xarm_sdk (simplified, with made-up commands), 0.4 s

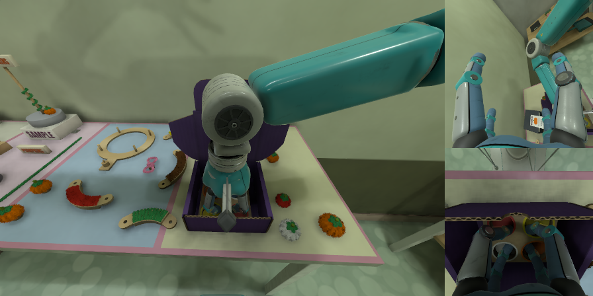R 332 -7 801, 0 0 -100, 73 69 1, 28, tips 0 -21 123, 22 0 123, 0 21 123, -22 0 123. L 342 -8 1260, 26 -89 -38, -96 -28 1, 126, tips 0 73 123, 73 0 123, 0 -73 123, -73 0 123. Base. Head 0 40. Camera 161 0 1095, 76 0 -64, 0 -100 0
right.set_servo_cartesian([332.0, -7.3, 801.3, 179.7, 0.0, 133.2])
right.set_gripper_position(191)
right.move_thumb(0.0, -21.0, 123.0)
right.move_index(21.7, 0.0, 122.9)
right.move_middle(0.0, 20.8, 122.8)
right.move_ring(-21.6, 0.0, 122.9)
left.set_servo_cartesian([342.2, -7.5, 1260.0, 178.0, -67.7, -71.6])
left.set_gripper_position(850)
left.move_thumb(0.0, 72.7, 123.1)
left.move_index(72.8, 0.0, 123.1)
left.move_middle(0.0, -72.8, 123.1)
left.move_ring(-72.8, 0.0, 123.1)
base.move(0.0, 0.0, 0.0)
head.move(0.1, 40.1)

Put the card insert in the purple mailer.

right.set_servo_cartesian([312.5, 0.8, 800.6, 179.7, 0.0, 133.3])
right.set_gripper_position(90)
right.move_thumb(0.0, -11.6, 118.8)
right.move_index(9.7, -4.0, 117.6)
right.move_middle(0.0, 11.8, 118.8)
right.move_ring(-8.6, -4.0, 117.0)
base.move(0.1, 0.0, 0.0)
head.move(0.1, 40.0)
